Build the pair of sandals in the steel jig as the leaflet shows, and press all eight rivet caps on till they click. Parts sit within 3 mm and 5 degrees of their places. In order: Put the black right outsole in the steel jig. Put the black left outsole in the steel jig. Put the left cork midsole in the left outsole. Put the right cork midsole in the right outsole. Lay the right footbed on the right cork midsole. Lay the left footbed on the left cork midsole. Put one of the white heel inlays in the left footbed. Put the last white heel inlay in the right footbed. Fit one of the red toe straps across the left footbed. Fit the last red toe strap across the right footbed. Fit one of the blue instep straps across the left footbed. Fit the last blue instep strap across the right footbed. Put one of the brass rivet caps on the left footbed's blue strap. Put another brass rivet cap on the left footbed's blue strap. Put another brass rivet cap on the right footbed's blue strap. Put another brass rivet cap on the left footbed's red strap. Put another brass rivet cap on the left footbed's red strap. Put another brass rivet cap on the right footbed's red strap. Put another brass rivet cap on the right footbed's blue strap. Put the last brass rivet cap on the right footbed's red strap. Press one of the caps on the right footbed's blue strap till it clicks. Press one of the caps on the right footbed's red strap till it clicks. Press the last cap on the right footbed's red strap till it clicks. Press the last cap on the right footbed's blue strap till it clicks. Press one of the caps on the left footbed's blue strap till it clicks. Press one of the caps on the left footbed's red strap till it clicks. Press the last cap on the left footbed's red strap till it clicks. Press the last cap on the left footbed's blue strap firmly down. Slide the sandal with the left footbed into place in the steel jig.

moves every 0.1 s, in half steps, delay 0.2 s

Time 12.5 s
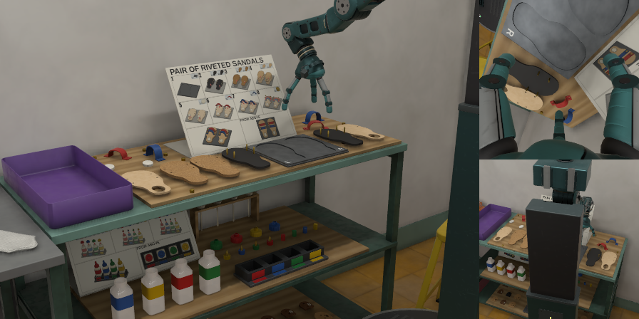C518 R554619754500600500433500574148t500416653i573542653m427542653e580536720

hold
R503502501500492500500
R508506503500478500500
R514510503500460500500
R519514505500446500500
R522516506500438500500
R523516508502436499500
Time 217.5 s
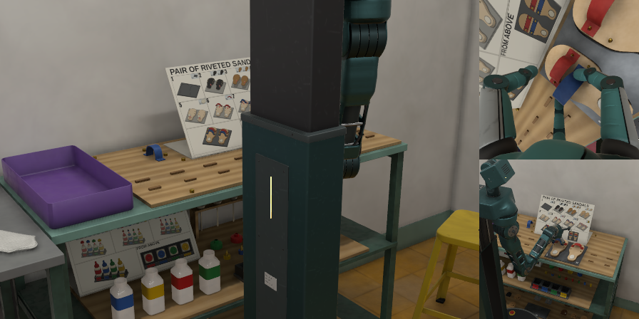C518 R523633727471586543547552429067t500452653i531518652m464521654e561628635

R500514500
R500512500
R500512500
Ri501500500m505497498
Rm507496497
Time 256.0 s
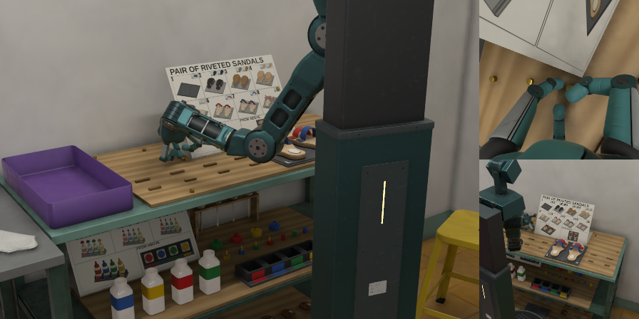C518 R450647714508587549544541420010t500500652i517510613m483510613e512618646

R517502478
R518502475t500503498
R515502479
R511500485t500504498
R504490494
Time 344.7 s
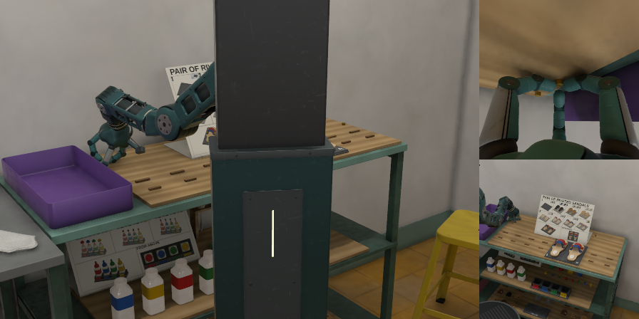C518 R391650702451586517430474433010t500485636i514508636m492504633e457599638

Rm499500501
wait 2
R507480495500498500500
R515458485497492499500
R536448466496482500500
R555450445495472498500t500504498i495497497m501499499
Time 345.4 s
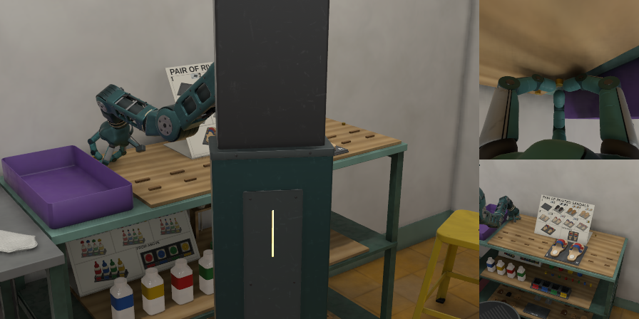C518 R392646701451586516432474432010t500485636i514508636m491505634e458601637

R569452431493468499500i494496496
R572454429491466499500t500505497m503498498
R574458428490464502500i493495495
R569462431491464504500t500506496i492495495m502499498
R558468442493470503500t500507496i491495495m502499499
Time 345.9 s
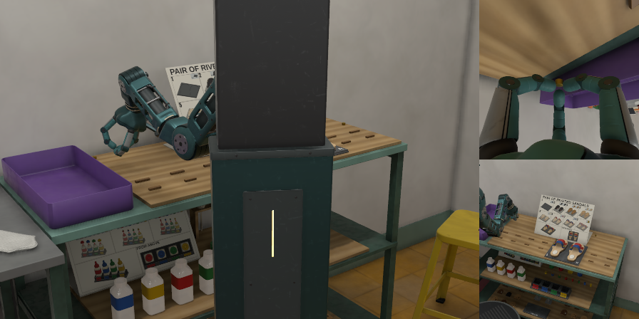C518 R409633684449586498453470417009t500485636i514508636m494504632e470613631

R545476456494478502500t500506496i492495495
R524486475496486500500t500506497i493495496m500500501
Rt500505497i494496496m498501502
Rt500503498i496498497m496502503
Rt500502499i497498498m496502503
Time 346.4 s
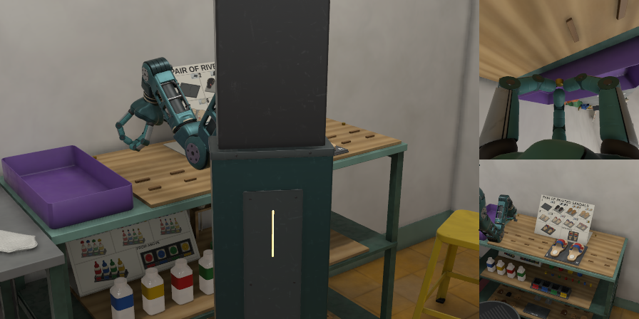C518 R418628674450585486468466412008t500486637i514508637m494503633e475616630

R501500502m497502502
Ri498498498m498501501 B500500496
Rt500501499i498498499m498501501 B500500488
R500500500 B500500477
Rt500502498i497498498 B500500466
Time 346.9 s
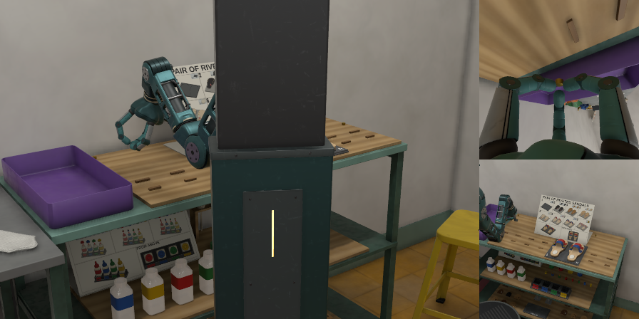C518 R420628676449585486466466412011t500485637i514508637m490506635e476616630

R503500501m501500499 B500500457
B500500449
Ri497498498 B500500442
R502500499501502502500i497498498 B500500435
B500500429
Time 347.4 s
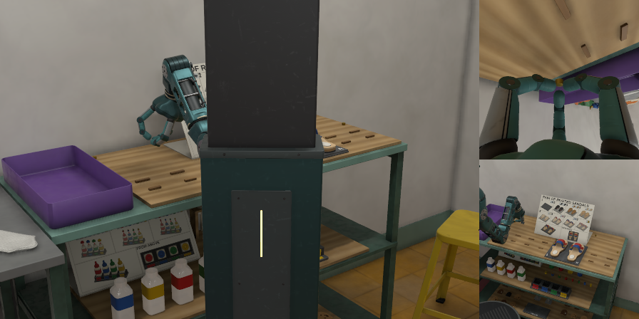C518 R437628688448585494453466419011t500485637i514508637m490506635e485616635

B500500424
R501500502 B500500420
B500500417
B500500416
B500500415
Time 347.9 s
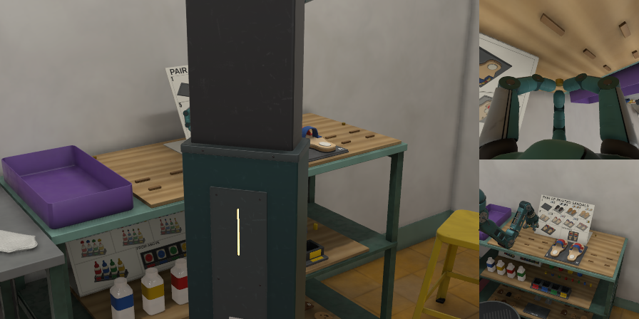C518 R471628704448585510432466435011t500485637i514508637m490506635e503616639

B500500415
B500500417
B500500420
B500500425
B500500430
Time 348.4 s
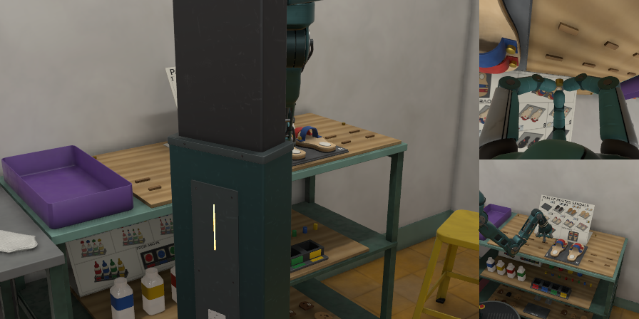C518 R511628709453585525416466458011t500485637i514508637m490506635e522616637

B500500435
B500500442
B500500450
R497500499 B500500460
B500500469
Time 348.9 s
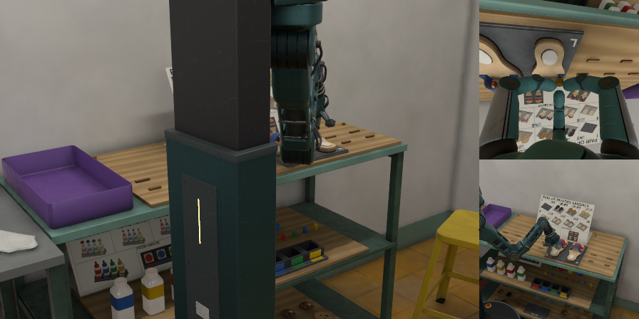C518 R541628705460585535409466478011t500485637i514508637m490506635e536616633

B500500478
R498498501 B500500487
B502500496
Ri497497497 B507500500
B515500501
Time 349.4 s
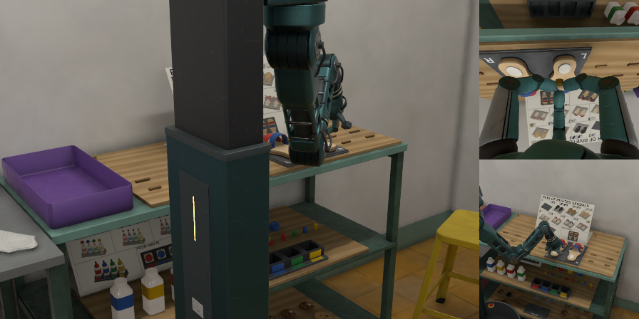C518 R550628702462585538407466485011t500485637i514508637m490506635e540616631

R502502504498498501500 B524500500
Ri497497498 B533500500
Rt500503499i497497498 B541500500
Ri497497498 B548500501
Ri496497498 B555500501
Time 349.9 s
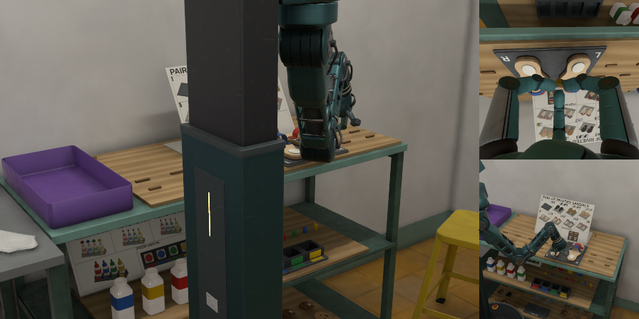C518 R563628712462585537407466484011t500485637i514508637m490506635e551616639

Ri497497497 B560500500
Ri497497497 B565500500
Ri497497497 B569500500
Ri497497498 B572500500
Ri497497498 B573500500
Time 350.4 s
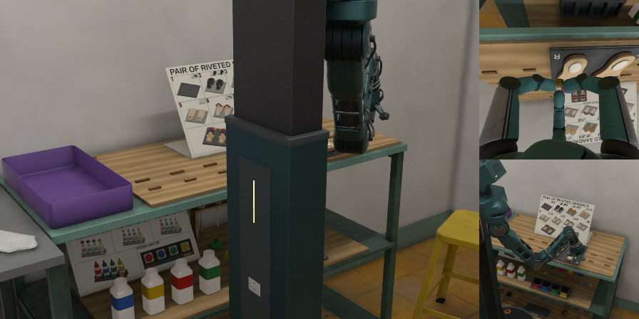C518 R587628728462585537407466484011t500485637i514508636m490506635e577616657

B574500500
B573500500
B571500500
B569500500
B565500500
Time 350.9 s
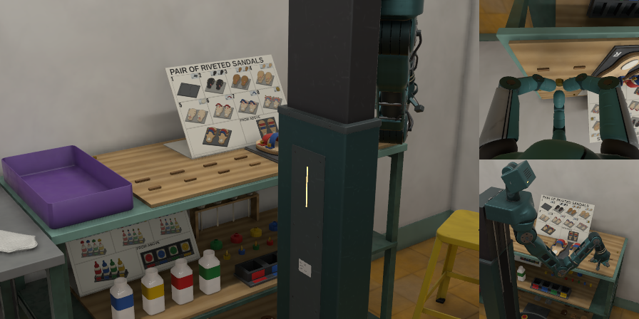C518 R618628750462585536408465484011t500486637i514508637m490506635e609616678

B559500500
B553500501
B548500501
B541500500
B532500500
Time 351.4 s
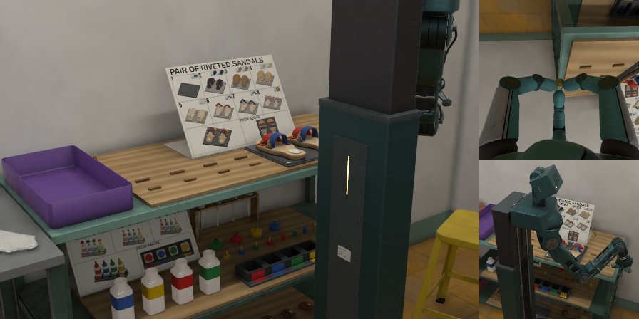C518 R643628767462585536408465484011t500486637i514508637m490506635e633616695

B523500500
B515500500
hold
Ri497497498 B501500505
B499500513
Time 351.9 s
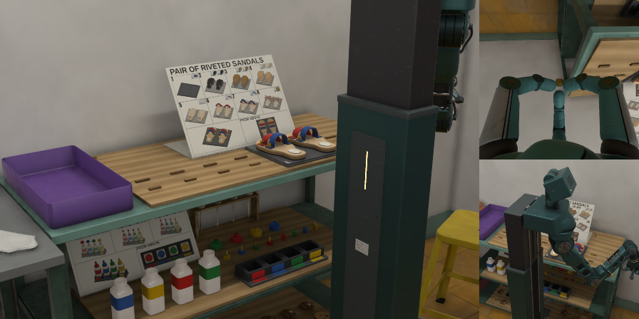C518 R652628773462585536408465484011t500486637i514508637m490506635e643616702

B500500524
B500500533
Ri497497498 B500500542
R498500501i497497498 B500500550
Ri497497498 B500500558
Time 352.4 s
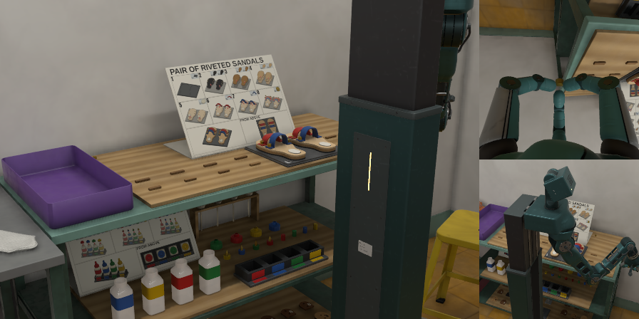C518 R641628776459585533409465475011t500486637i514508637m490506635e637616704

R497500499i497497498 B500500566
Ri497497498 B500500572
Ri497497498 B500500577
Ri497497498 B500500580
Ri497497498 B500500583
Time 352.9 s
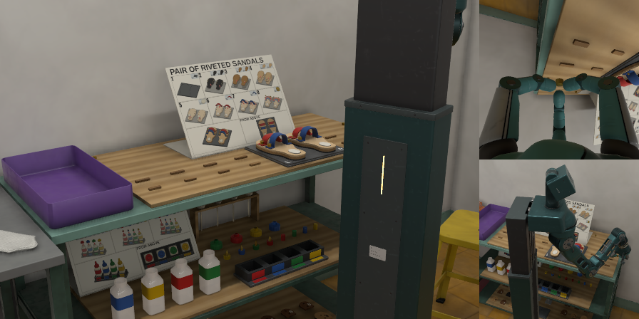C518 R608628779452585522418465454011t500486637i514508637m490506635e622616708

Ri497497498 B500500585
Ri497497498 B500500585
Ri497497498 B500500585
Ri497497498 B500500583
Ri497497498 B500500580
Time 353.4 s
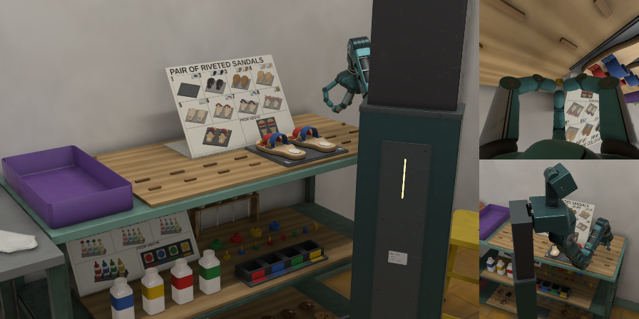C518 R564628770448585505437466430011t500486637i514508637m490506635e603616709

Ri497497498 B500500576
Ri497497498 B500500571
Ri497497498 B500500564
Ri497497498 B500500557
Ri497497498 B500500549
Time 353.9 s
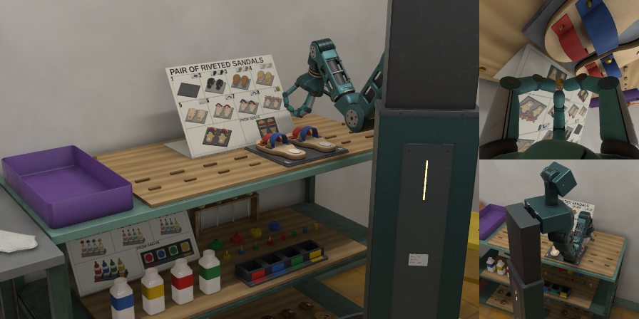C518 R536628756448585492456466417011t500486637i514508637m490506635e586616704

Ri497497498 B500500542
Ri497497498 B500500532
Ri497497498 B500500522
R503500501i497497498 B500500512
Ri497497498
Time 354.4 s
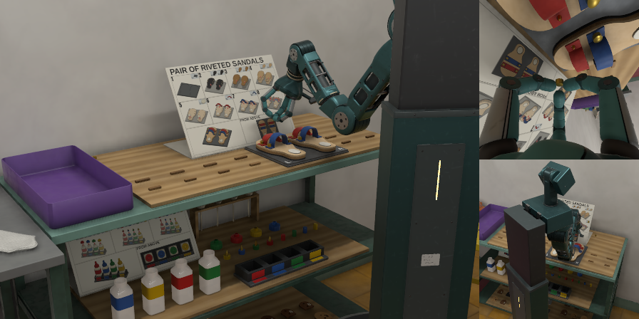C518 R521628744450585485468466412011t500486637i514508637m490506635e578616700

Ri497497498
Ri497497498
Ri497497498
Ri497497498
Ri497497498
Ri497497498
Ri497497498
Ri497497498
